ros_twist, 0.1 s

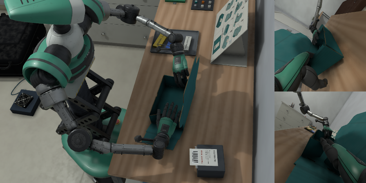R 515 -123 11, -8 52 -85, 8 85 51, 30, tips 55 103 74, 27 143 97, 4 153 102, -17 145 98, -40 124 83. L 548 126 51, 36 -18 -92, -7 97 -22, 52, tips 15 -13 124, 24 -80 125, 6 -81 125, -10 -39 63, -21 -39 59. Base. Camera 744 -859 1290, -26 56 -79, 95 29 -11

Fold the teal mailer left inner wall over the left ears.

right_twist: {linear: {x: -0.001, y: -0.001, z: 0.007}, angular: {x: 0.00, y: 0.00, z: 0.00}}
right_gripper: {position: 0.031}
right_thumb: {thumb_x: 0.009, thumb_y: -0.003, thumb_z: 0.005}
right_index: {index_x: 0.000, index_y: 0.000, index_z: 0.000}
right_middle: {middle_x: 0.000, middle_y: 0.000, middle_z: 0.000}
right_ring: {ring_x: 0.000, ring_y: 0.000, ring_z: 0.000}
right_little: {little_x: 0.000, little_y: 0.000, little_z: 0.000}
left_twist: {linear: {x: 0.001, y: -0.007, z: -0.003}, angular: {x: 0.05, y: -0.03, z: -0.13}}
left_gripper: {position: 0.037}
left_thumb: {thumb_x: 0.000, thumb_y: 0.000, thumb_z: 0.000}
left_index: {index_x: 0.000, index_y: 0.000, index_z: 0.000}
left_middle: {middle_x: 0.000, middle_y: 0.000, middle_z: 0.000}
left_ring: {ring_x: 0.008, ring_y: -0.006, ring_z: 0.011}
left_little: {little_x: 0.000, little_y: 0.000, little_z: 0.000}
cmd_vel: {linear: {x: 0.000, y: 0.000}, angular: {z: 0.00}}
